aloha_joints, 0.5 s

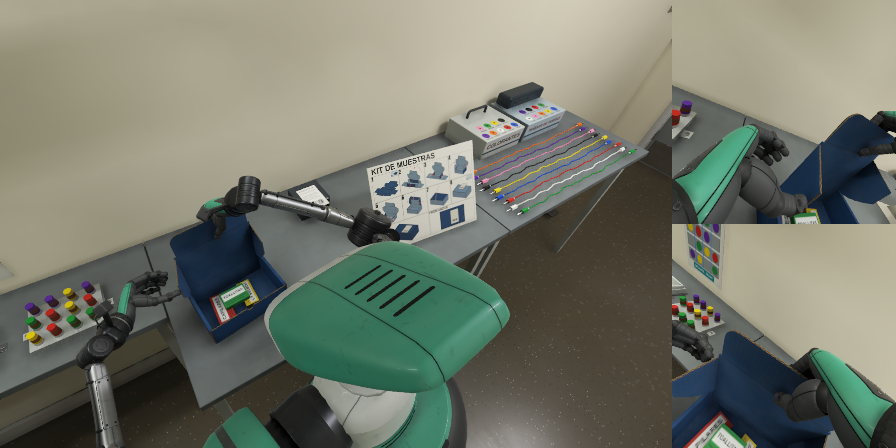R joints 77 25 -51 96 45 -87 54, 599 -33 1033, 4 20 -98, 100 4 5, 0, tips 16 40 123, 21 52 125, 2 50 125, -12 49 121, -27 48 109. L joints 36 39 -20 92 95 -47 27, 596 129 964, -3 -94 -34, -100 3 0, 56, tips 19 -4 124, 21 -75 125, 4 -75 125, -13 -76 121, -28 -78 110. Torso joints 227. Base. Camera -56 194 1752, 47 -50 -73, -70 -71 3
[0.620, 0.676, -0.344, 1.607, 1.654, -0.822, 0.479, 0.59, 0.019, -0.004, 0.124, 0.021, -0.075, 0.125, 0.004, -0.075, 0.125, -0.013, -0.076, 0.121, -0.028, -0.078, 0.110, 1.348, 0.442, -0.899, 1.673, 0.781, -1.519, 0.942, 0.00, 0.016, 0.040, 0.123, 0.021, 0.052, 0.125, 0.002, 0.050, 0.125, -0.012, 0.049, 0.121, -0.027, 0.048, 0.109, 0.227, 0.000, 0.000, 0.000]

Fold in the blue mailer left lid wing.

[0.641, 0.651, -0.417, 1.650, 1.604, -0.787, 0.535, 0.65, 0.017, -0.003, 0.124, 0.021, -0.077, 0.125, 0.004, -0.078, 0.125, -0.013, -0.078, 0.121, -0.028, -0.082, 0.109, 1.346, 0.441, -0.900, 1.673, 0.779, -1.518, 0.946, 0.00, 0.021, 0.079, 0.099, 0.019, 0.029, 0.113, 0.006, 0.038, 0.119, -0.012, 0.044, 0.119, -0.027, 0.047, 0.109, 0.228, 0.000, 0.000, 0.001]
